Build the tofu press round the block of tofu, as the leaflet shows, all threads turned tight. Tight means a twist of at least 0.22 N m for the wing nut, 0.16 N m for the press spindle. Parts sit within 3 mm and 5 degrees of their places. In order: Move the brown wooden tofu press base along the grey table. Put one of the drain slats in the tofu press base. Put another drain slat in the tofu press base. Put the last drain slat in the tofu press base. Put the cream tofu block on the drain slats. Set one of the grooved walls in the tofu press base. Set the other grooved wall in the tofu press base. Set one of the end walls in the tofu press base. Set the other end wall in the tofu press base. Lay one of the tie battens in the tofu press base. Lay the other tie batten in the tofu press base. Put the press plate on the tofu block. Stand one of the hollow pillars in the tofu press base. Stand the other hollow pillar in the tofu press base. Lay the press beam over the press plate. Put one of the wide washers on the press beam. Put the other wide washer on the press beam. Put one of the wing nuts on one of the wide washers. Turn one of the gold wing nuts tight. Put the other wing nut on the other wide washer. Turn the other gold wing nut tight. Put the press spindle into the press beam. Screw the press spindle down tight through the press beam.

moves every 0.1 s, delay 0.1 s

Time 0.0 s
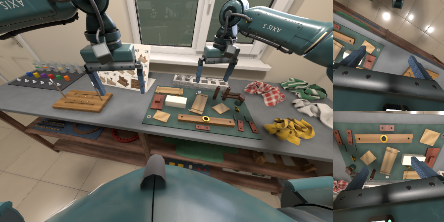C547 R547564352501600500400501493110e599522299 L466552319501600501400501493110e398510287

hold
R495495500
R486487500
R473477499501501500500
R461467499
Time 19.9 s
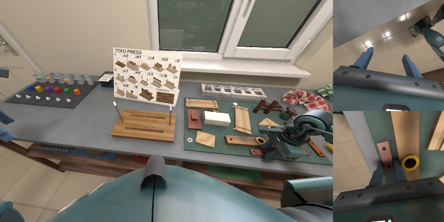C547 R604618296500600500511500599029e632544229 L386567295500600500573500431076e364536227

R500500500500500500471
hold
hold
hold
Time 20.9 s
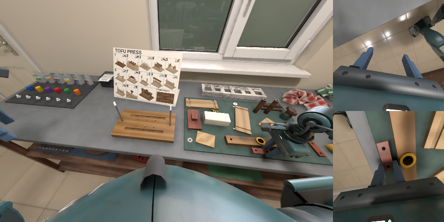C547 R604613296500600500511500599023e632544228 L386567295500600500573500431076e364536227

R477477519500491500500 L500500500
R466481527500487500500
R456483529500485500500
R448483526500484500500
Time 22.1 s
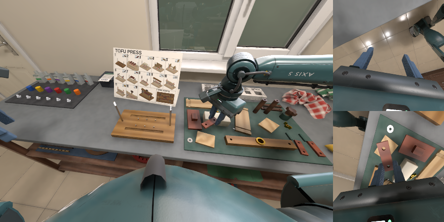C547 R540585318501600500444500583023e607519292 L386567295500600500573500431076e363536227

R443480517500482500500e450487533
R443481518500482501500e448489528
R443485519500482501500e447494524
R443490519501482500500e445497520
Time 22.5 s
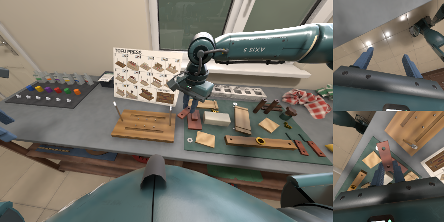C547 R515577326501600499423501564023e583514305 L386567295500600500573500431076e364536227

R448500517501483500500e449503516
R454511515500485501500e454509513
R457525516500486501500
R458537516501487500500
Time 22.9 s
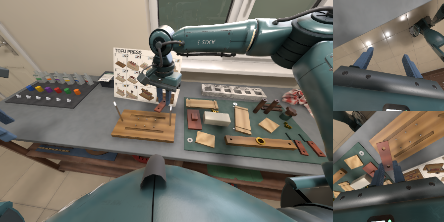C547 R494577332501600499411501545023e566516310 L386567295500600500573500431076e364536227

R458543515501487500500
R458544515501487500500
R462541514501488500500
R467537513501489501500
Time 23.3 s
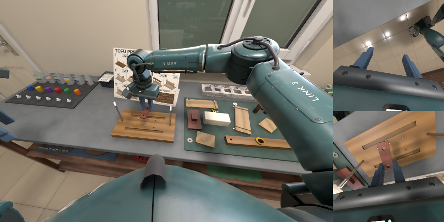C547 R475594338501600499403501526023e545528313 L386567295500600500573500431076e364536227

R477528510501492501500
R486519507501495500500
R493510504501497500500
hold
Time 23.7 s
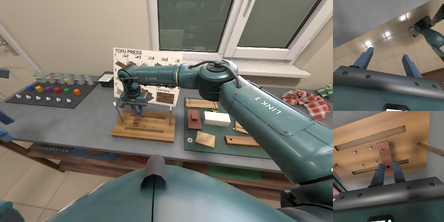C547 R463607342501600499401501513023e530538310 L386567295500600500573500431076e364536227

hold
hold
R501500501
hold
R499502499
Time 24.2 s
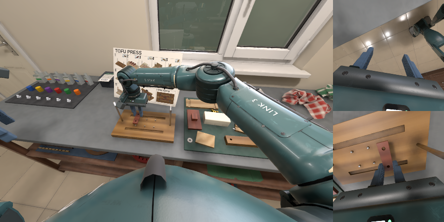C547 R463607343500600500401500512023e529538310 L386567295500600500573500431076e364536227

R496507497
R496508497500500499500
R498504498
hold
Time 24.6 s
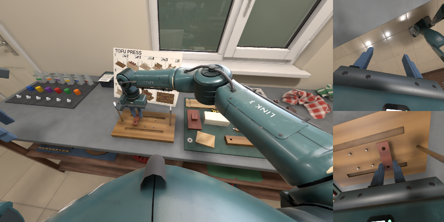C547 R462610342501600500401501512023e528540309 L386567295500600500573500431076e364536227

hold
hold
R500501500
R500503500
R500505500
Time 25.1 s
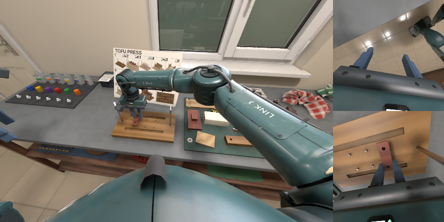C547 R462610342501600500401501512023e528540309 L386567295500600500573500431076e364536227

R500505500
R500505500
R500505500
R500505500
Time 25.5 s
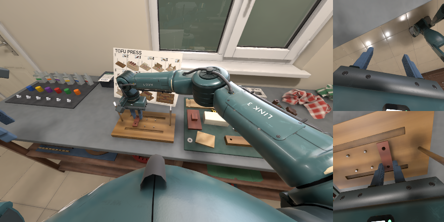C547 R462612342501600500401501512023e527541309 L386567295500600500573500431076e364536227

R500504500
R500503500
R500502500
R500502500
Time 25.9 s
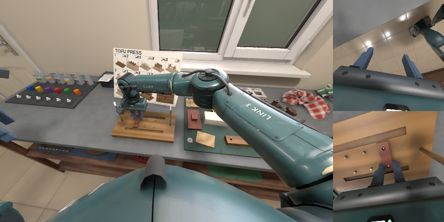C547 R462614342501600500401501512023e527542309 L386567295500600500573500431076e364536227

hold
hold
R500501500500500500513
R500500500
hold
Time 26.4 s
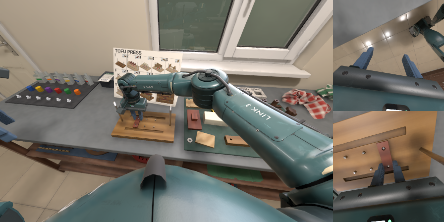C547 R462614342501600500401501512025e527542309 L386567295500600500573500431076e364536227

hold
hold
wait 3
R500498500
R501489500
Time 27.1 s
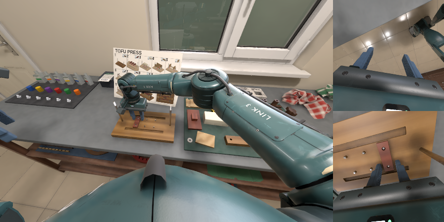C547 R462614342501600500401501512036e527542309 L386567295500600500573500431076e364536227

R504478499500502500500
R515469497500508500500
R527463495500514500500
R537458493500518500500
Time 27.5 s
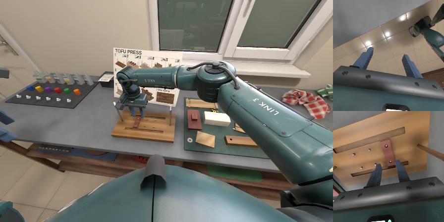C547 R465606341501600500402501517036e532537310 L386567295500600500573500431076e364536227

R542456491500521500500
R545455490500523500500e549467500
R545456490499523500500e547468495
R543467491499522500500e543475492
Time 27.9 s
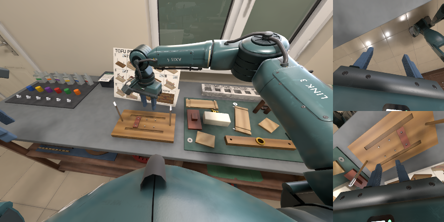C547 R485584337500600501414500550036e558519312 L386567295500600500573500431076e364536227

R543478492499522500500
R549491490499525499500
R557499488500529499500
R561507488500531500500
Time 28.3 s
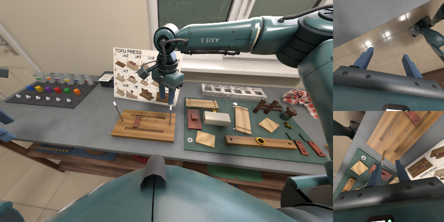C547 R506576333501600500438500578036e580514306 L386567295500600500573500431076e364536227

R562512488499532500500
R561513488499531500500e553504471
R562513488500531500500
R562513488500531499500
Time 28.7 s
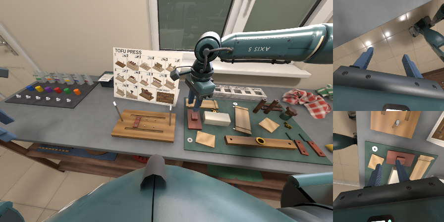C547 R530580328500600500475500597036e598515297 L386567295500600500573500431076e364536227

R561514487499531499500
R561514488499532500500
R562514488500532500500
R561513488500531499500e531520451
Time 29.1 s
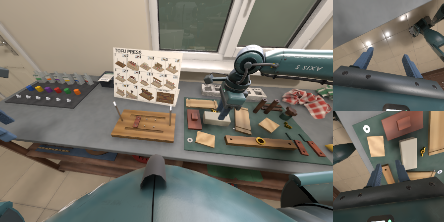C547 R560586321500600500530500595036e623525273 L386567295500600500573500431076e363536227

R562513487500531499500e525521450
R562513487500531500500
R562513488500531500500
R562514488499531499500
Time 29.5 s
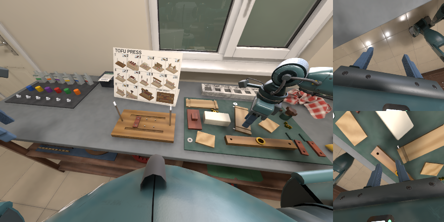C547 R584591316500600500566500575036e630533256 L386567295500600500573500431076e364536227

R561513488499531499500
R562513488500531500500
R563513487500531500500
R563513487500532499500e498515477
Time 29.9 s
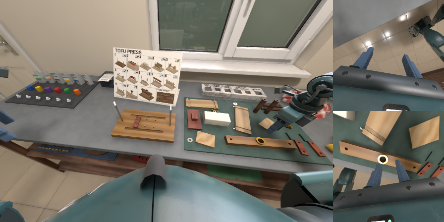C547 R611597311499600500593501536036e633542238 L386567295500600500573500431076e364536227

R560513489500531499500
R555512490500528500500
R547510490499523500500
R535507494500517499500
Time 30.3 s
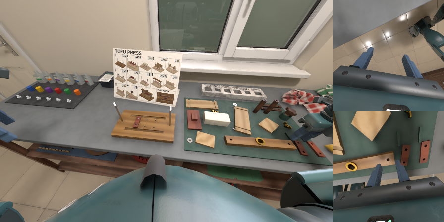C547 R640604304499600500599501485036e632547229 L386567295500600500573500431076e363536227

R523504497500511499500
R511502499500506499500
hold
hold
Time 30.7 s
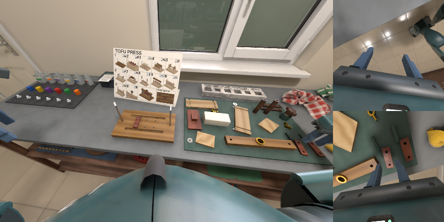C547 R649606303500600500595500470036e632547229 L386567295500600500573500431076e364536227

hold
hold
R499508500e500503501
R498517499e500503501
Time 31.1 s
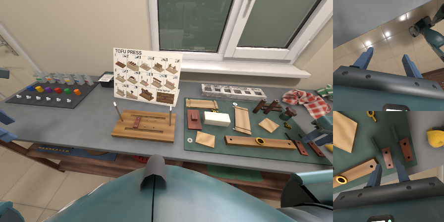C547 R649606303500600500595500470036e632547229 L386567295500600500573500431076e364536227

R498522499499500500500e500501502
R499522499
R500518500
R500513500
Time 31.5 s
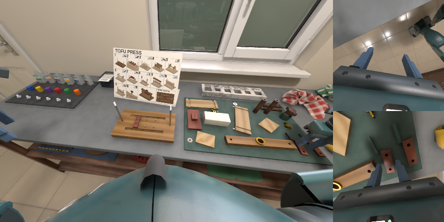C547 R648615302500600499595499470036e632547231 L386567295500600500573500431076e364536227

R500507500
hold
hold
R500500500500500499464
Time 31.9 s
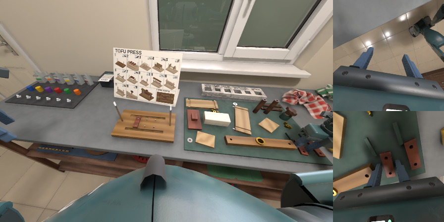C547 R648618302500600499595500470036e632546231 L386567295500600500573500431076e364536227

hold
hold
hold
hold
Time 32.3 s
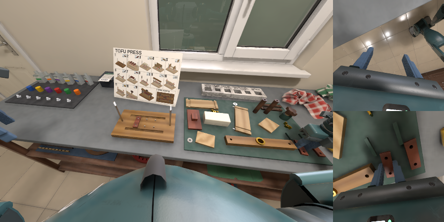C547 R648618302501600499595499470023e632546231 L386567295500600500573500431076e364536227

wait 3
R499489500
R496479501
R486476502
R474477505500499500500
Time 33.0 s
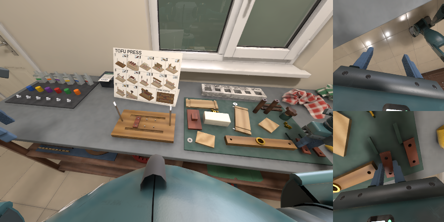C547 R647613303501600499595499470023e632547230 L386567295500600500573500431076e364536227

R459480508500498500500
R448484509500498501500
R442486510500498501500
R440486511
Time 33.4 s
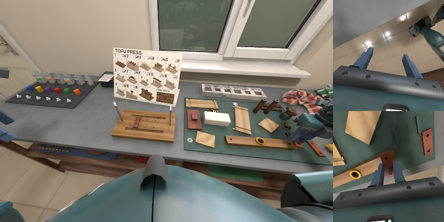C547 R627603306501600500596499473023e633544232 L386567295500600500573500431076e364536227

R439486511500498500500
R438485511
R439485511500498501500
R439485512
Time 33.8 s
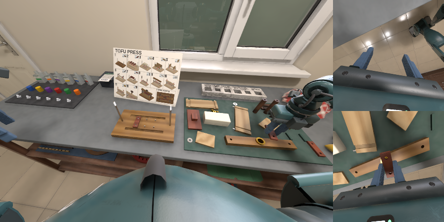C547 R600597311502600500597498475023e633538246 L386567295500600500573500431076e364536227

R439486512500498501500e489478546
R439485511e485474548
R440484511500498500500e479473550
R441486511e473474550
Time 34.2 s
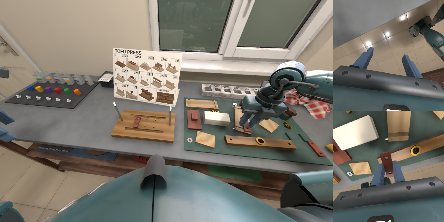C547 R576591316501600500597499477023e628530262 L386567295500600500573500431076e363536227

R439485512500498501500
R439485511500498501500
R439485511500498501500
R439485511500498501500e454481539
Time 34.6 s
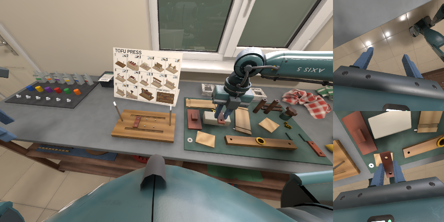C547 R550585320502600500598498480023e614520284 L386567295500600500573500431076e364536227

R440485511500498501500e451482534
R439485511e448485530
R440487510501498501500
R440488510501498500500
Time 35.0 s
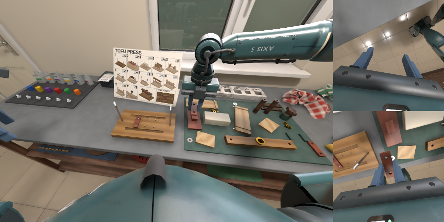C547 R523578325501600499598499483023e593512300 L386567295500600500573500431076e364536227

R443494510500498500500
R448503510500498501500
R456517509
R465531507501499500500
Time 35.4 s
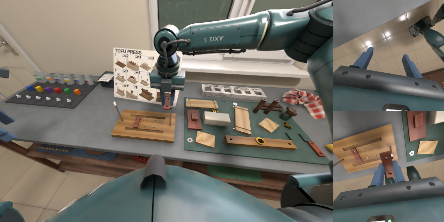C547 R498576330501600499599499486023e569511308 L386567295500600500573500431076e364536227

R467542507
R467549508500499500500
R469549507
R473544506501499501500
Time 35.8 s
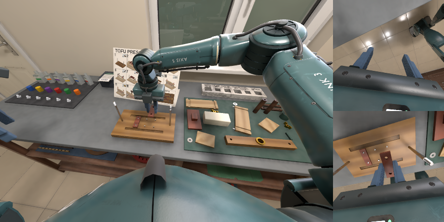C547 R482593333501600499599498487023e552521312 L386567295500600500573500431076e364536227

R481534504
R490524502
R497512502
hold
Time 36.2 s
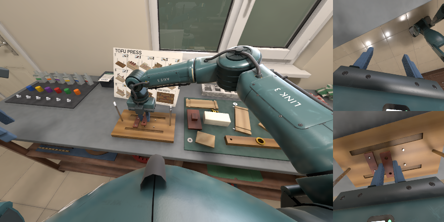C547 R472609334501600500599499488023e541532313 L386567295500600500573500431076e364536227

hold
hold
R500500500
R500502500
R500505500
